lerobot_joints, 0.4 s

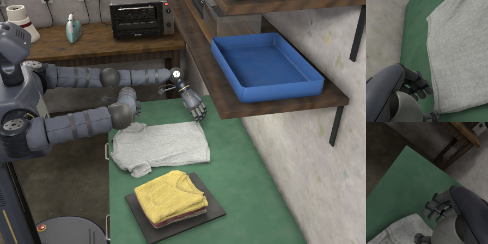R joints 91 -5 -107 80 90 -36 6, 448 224 847, 0 0 -100, 16 99 0, 31, tips 15 24 124, 21 70 125, 4 70 125, -12 70 122, -27 73 109. L joints 71 15 -47 28 85 -64 -84, 758 181 839, 29 2 -96, -25 97 -6, 29, tips 15 -25 124, 21 -69 125, 4 -69 126, -13 -69 122, -28 -71 109. Torso joints 631. Base. Camera 387 -1309 1856, 17 81 -56, 98 -22 -2
{"right_j1.pos": 91.0, "right_j2.pos": -5.3, "right_j3.pos": -107.4, "right_j4.pos": 79.9, "right_j5.pos": 90.5, "right_j6.pos": -36.1, "right_j7.pos": 5.9, "right_grip.pos": 32, "right_thumb_x.pos": 15.1, "right_thumb_y.pos": 23.7, "right_thumb_z.pos": 124.3, "right_index_x.pos": 20.6, "right_index_y.pos": 69.6, "right_index_z.pos": 125.4, "right_middle_x.pos": 4.1, "right_middle_y.pos": 69.7, "right_middle_z.pos": 125.3, "right_ring_x.pos": -12.4, "right_ring_y.pos": 70.2, "right_ring_z.pos": 121.5, "right_little_x.pos": -27.3, "right_little_y.pos": 72.7, "right_little_z.pos": 109.2, "left_j1.pos": 71.0, "left_j2.pos": 15.3, "left_j3.pos": -47.4, "left_j4.pos": 28.1, "left_j5.pos": 84.8, "left_j6.pos": -63.8, "left_j7.pos": -83.7, "left_grip.pos": 30, "left_thumb_x.pos": 15.0, "left_thumb_y.pos": -25.0, "left_thumb_z.pos": 124.5, "left_index_x.pos": 21.3, "left_index_y.pos": -68.9, "left_index_z.pos": 125.4, "left_middle_x.pos": 3.8, "left_middle_y.pos": -69.0, "left_middle_z.pos": 125.7, "left_ring_x.pos": -12.8, "left_ring_y.pos": -69.5, "left_ring_z.pos": 121.8, "left_little_x.pos": -27.8, "left_little_y.pos": -71.4, "left_little_z.pos": 109.0, "t1.pos": 631.1, "forward.pos": 0.0, "left.pos": 0.0, "turn_left.pos": 0.0}

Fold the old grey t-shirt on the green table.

{"right_j1.pos": 83.9, "right_j2.pos": -5.4, "right_j3.pos": -103.2, "right_j4.pos": 77.4, "right_j5.pos": 83.3, "right_j6.pos": -39.6, "right_j7.pos": 5.5, "right_grip.pos": 32, "right_thumb_x.pos": 15.4, "right_thumb_y.pos": 24.0, "right_thumb_z.pos": 124.3, "right_index_x.pos": 20.5, "right_index_y.pos": 69.8, "right_index_z.pos": 125.5, "right_middle_x.pos": 4.1, "right_middle_y.pos": 68.9, "right_middle_z.pos": 125.1, "right_ring_x.pos": -12.4, "right_ring_y.pos": 70.2, "right_ring_z.pos": 121.5, "right_little_x.pos": -27.2, "right_little_y.pos": 72.9, "right_little_z.pos": 109.2, "left_j1.pos": 70.4, "left_j2.pos": 13.6, "left_j3.pos": -46.0, "left_j4.pos": 23.6, "left_j5.pos": 84.6, "left_j6.pos": -62.5, "left_j7.pos": -88.0, "left_grip.pos": 30, "left_thumb_x.pos": 15.2, "left_thumb_y.pos": -25.0, "left_thumb_z.pos": 124.5, "left_index_x.pos": 21.2, "left_index_y.pos": -69.0, "left_index_z.pos": 125.9, "left_middle_x.pos": 3.8, "left_middle_y.pos": -69.2, "left_middle_z.pos": 125.7, "left_ring_x.pos": -12.8, "left_ring_y.pos": -69.4, "left_ring_z.pos": 121.1, "left_little_x.pos": -27.7, "left_little_y.pos": -71.0, "left_little_z.pos": 109.0, "t1.pos": 629.4, "forward.pos": 0.0, "left.pos": 0.0, "turn_left.pos": 0.0}
